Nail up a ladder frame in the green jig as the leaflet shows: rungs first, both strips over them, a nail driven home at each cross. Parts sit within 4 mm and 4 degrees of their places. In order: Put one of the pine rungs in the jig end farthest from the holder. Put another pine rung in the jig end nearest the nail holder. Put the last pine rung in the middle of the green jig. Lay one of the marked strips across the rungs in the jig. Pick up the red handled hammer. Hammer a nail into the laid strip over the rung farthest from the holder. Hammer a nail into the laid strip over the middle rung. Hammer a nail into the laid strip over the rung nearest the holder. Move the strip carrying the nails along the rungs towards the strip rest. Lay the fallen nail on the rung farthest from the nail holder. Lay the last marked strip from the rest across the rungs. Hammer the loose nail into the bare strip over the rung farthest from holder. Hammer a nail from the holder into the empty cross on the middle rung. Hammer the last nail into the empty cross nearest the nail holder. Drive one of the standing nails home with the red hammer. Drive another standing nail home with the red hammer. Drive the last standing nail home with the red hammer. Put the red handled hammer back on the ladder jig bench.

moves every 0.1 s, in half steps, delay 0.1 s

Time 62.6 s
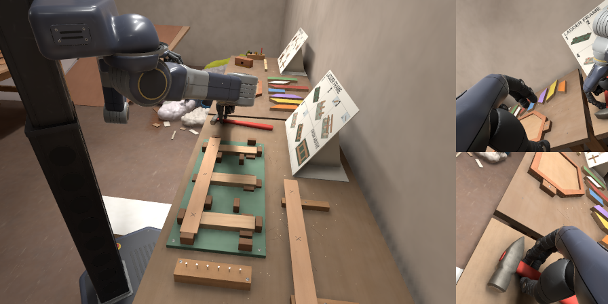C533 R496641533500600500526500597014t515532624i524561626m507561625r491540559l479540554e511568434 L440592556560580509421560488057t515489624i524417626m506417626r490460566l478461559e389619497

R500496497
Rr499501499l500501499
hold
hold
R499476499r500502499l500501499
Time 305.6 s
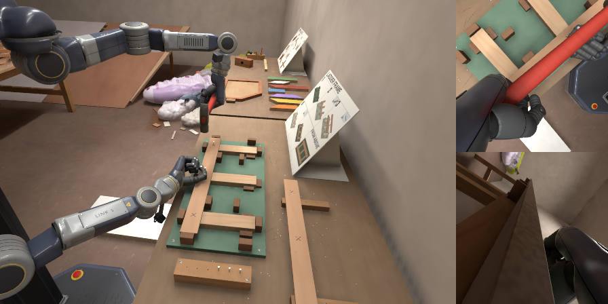C533 R487633423592509538463494593000t517540607i519551608m507545563r490543556l478542551e396619325 L477598468422563495439426528000t535435602i521458564m505460564r490463560l478466557e424544483

Lm500499498
Rt501504498i501497498m500500501r500500501l501499501
hold
Rm500499502r500499502l501499502
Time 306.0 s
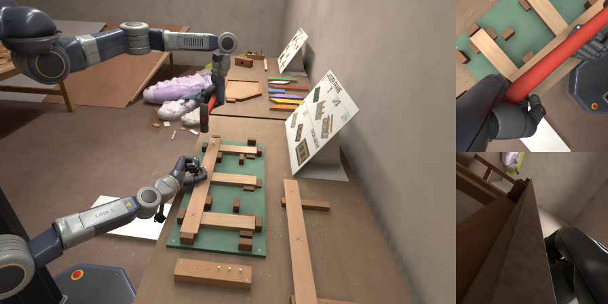C533 R487633423592509538463494593000t517540607i520551608m507545563r490543556l478542551e396619325 L477598468422563495439426528000t535435602i521458564m505460564r490463560l478466557e424544483

hold
L498496496
Rt501504497i500496497m500500501r500500501 L498496487
Rl500500501 L498520482504500498500
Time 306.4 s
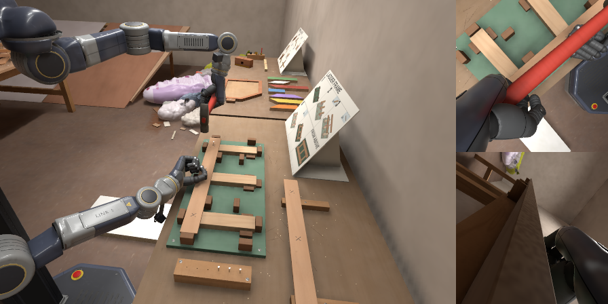C533 R487633423592509538463494593000t517540607i520551608m507544565r490542558l479541553e396619325 L477598468422563495439426528000t535435602i521458564m505460564r490463560l478466557e424544483

Rm500500501 L500640500545498496500e511538491
Rt501504498i500497498 L500722514572498494500m500498498e528562480
Rt501503499i500498499 L497540500510500498500e501512499
L498340482445502500500r499493492e476458516
